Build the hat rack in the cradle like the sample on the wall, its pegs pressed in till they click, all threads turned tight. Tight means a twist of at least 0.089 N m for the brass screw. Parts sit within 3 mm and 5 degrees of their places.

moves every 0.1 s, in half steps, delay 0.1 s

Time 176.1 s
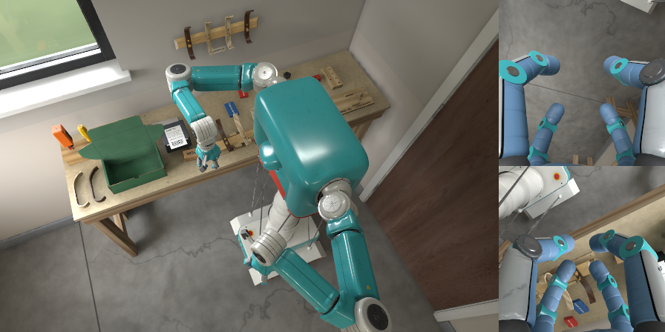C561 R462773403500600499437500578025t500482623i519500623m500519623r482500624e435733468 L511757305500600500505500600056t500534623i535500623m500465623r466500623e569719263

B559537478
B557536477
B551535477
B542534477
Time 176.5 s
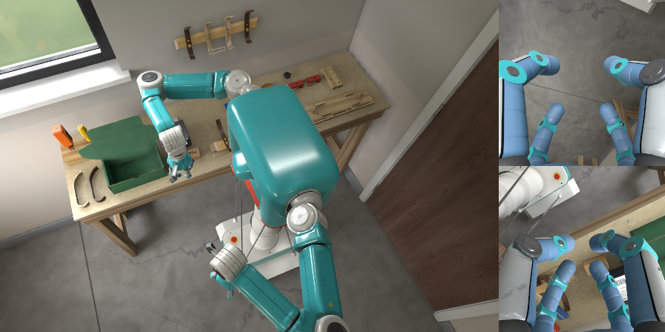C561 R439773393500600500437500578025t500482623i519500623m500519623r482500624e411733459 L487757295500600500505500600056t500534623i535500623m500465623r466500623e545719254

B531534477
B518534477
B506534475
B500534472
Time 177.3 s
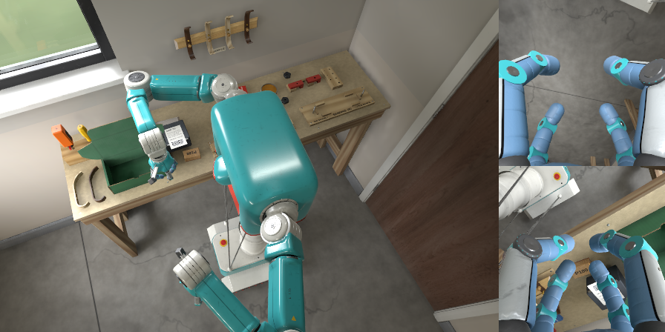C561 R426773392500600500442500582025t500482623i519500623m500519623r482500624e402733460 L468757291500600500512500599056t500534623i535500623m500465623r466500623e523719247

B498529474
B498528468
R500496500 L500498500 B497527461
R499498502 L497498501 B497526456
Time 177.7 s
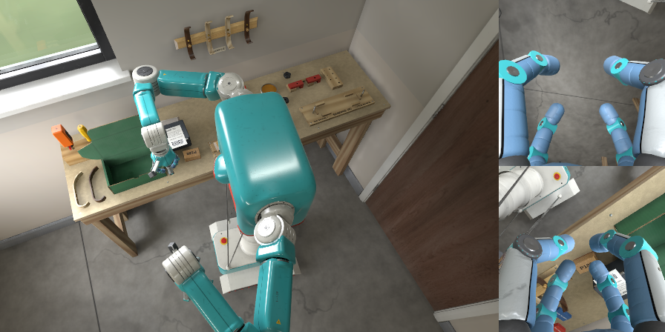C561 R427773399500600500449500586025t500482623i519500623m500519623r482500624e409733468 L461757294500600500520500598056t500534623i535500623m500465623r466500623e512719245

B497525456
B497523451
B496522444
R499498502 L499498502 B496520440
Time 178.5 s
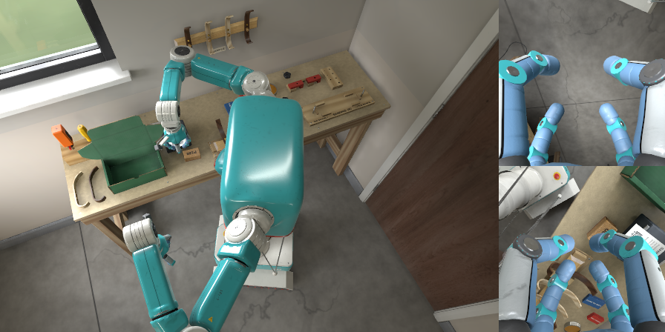C561 R435773423500600500480500598025t500482623i519500623m500519623r482500624e441733495 L433757314500600500551500586056t500534623i535500623m500465623r466500623e465719251

R501498503 B496509426
B497507424
B498504422
B499502419
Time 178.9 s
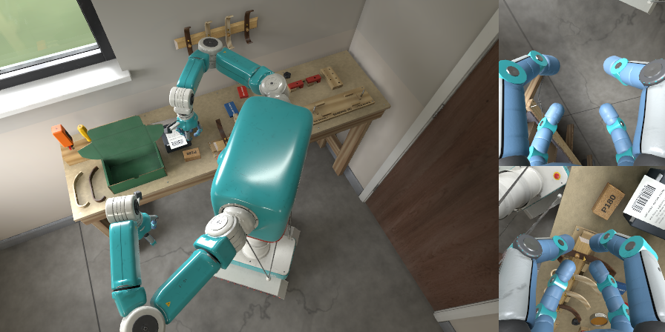C561 R446773438500600500502500600025t500482623i519500623m500519623r482500624e466733506 L419757331500600500568500573056t500534623i535500623m500465623r466500623e436719263

L499498502 B499500416
B499498415
B500495415
R500498500 B502492415
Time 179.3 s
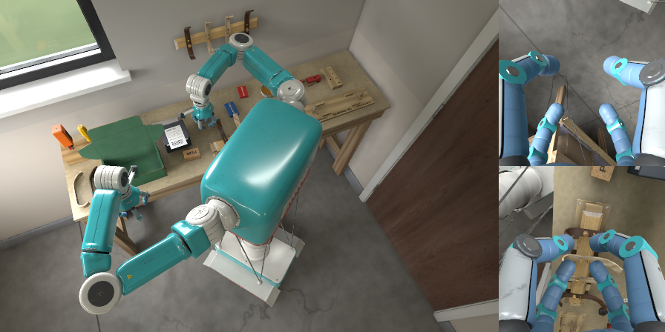C561 R462773452499600500529500596025t500482623i519500623m500519623r482500624e504733512 L407757357501600500586500551056t500534623i535500623m500465623r466500623e401719290

B502490414
B502489413
B501486414
B501483420
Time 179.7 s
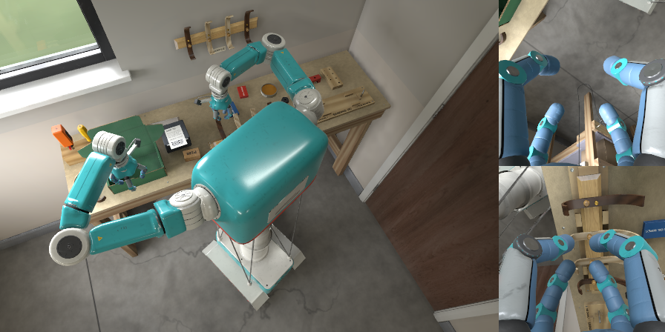C561 R477773461499600500551500586025t500482623i519500623m500519623r482500624e528733511 L402757381500600500595500530056t500534623i535500623m500465623r466500623e383719313

R501498503 L501498503 B500481424
L502498501 B498478428
B497475430
B497472427
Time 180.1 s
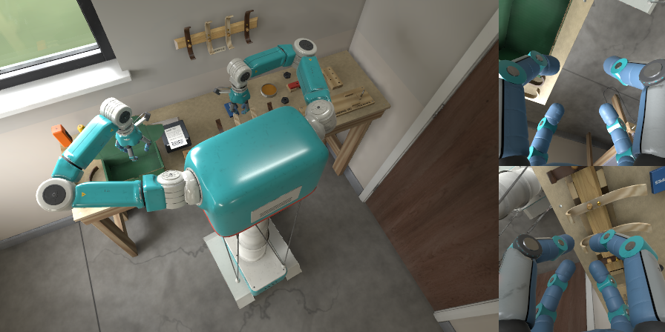C561 R494773469499600500571500571025t500482623i519500623m500519623r482500624e556733503 L401757410500600499600500506056t500534623i535500623m500465623r466500623e366719348

B497470426
B497468430
B497466429
B498463431
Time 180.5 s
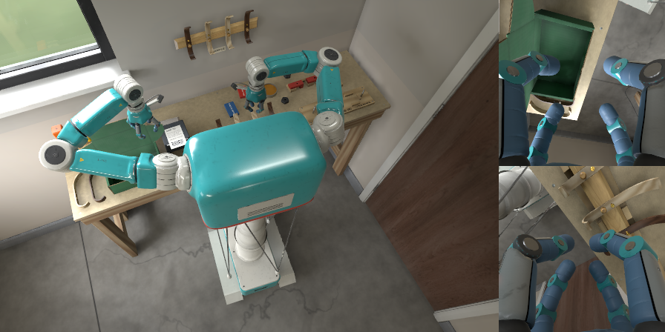C561 R510773470499600500584500554025t500482623i519500623m500519623r482500624e578733490 L407757433500600499599500484056t500534623i535500623m500465623r466500623e359719380

B500461432
B502459433
B503457439
B505456450
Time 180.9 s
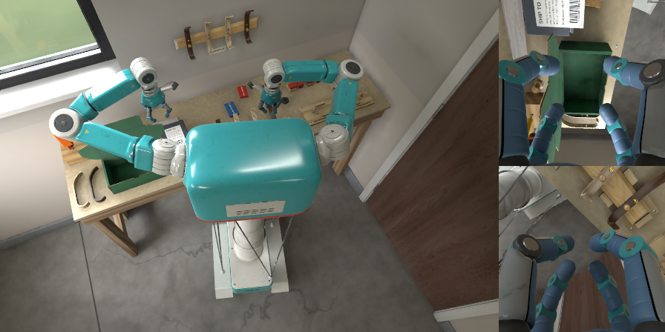C561 R528773467500600500594500533025t500482623i519500623m500519623r482500624e601733469 L419757454500600500592500462056t500534623i535500623m500465623r466500623e361719418

B506454461
B507452471
L500498500 B506451479
L499498497 B505449485
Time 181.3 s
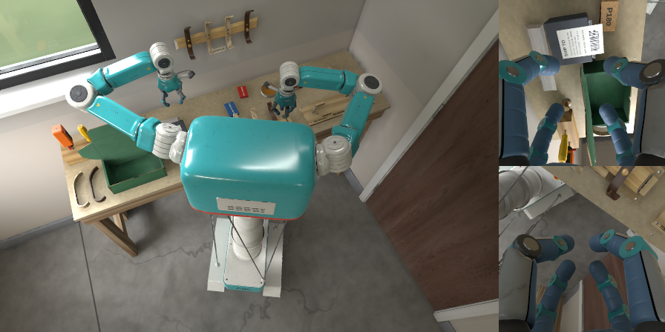C561 R538773464500600500598500519025t500482623i519500623m500519623r482500624e609733458 L429757468500600499586500448056t500534623i535500623m500465623r466500623e365719437

B504448484
B503448481
B503447486
B503446485
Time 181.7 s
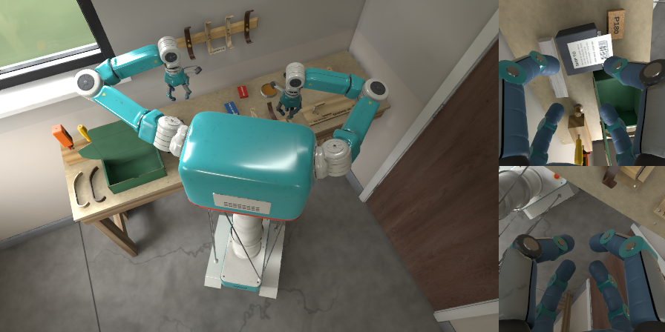C561 R542773464500600500599500513025t500482623i519500623m500519623r482500624e613733453 L433757474500600499582500443056t500534623i535500623m500465623r466500623e368719447

B503446490
R500498500 B503445501
hold
hold
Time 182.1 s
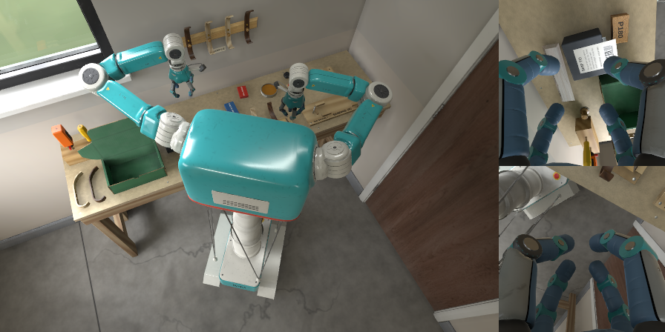C561 R545773463500600500600500509025t500482623i519500623m500519623r482500624e615733449 L437757478500600499580500440056t500534623i535500623m500465623r466500623e370719453

hold
hold
hold
hold
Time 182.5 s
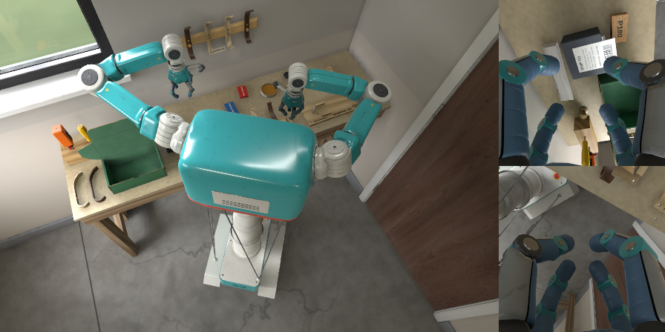C561 R544773463500600500600500510025t500482623i519500623m500519623r482500624e615733450 L436757477500600500580500441056t500534623i535500623m500465623r466500623e369719452

hold
Le500490496 B500500500
Le497476488
Le499470487
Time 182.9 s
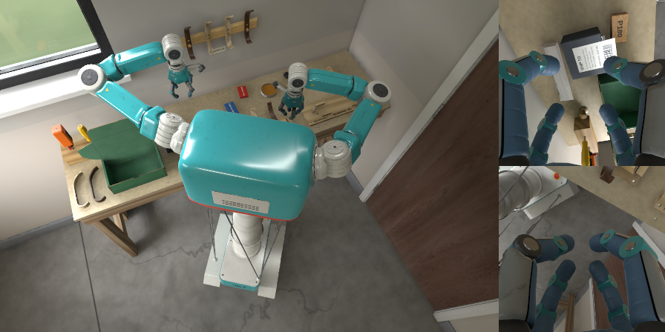C561 R544773463500600500600500510025t500482623i519500623m500519623r482500624e614733450 L436757477500600499581500441056t500534623i535500623m500465623r466500623e369718452

L497496492e498470484
R496498498 Le498472484
Le501474487
Le502476490
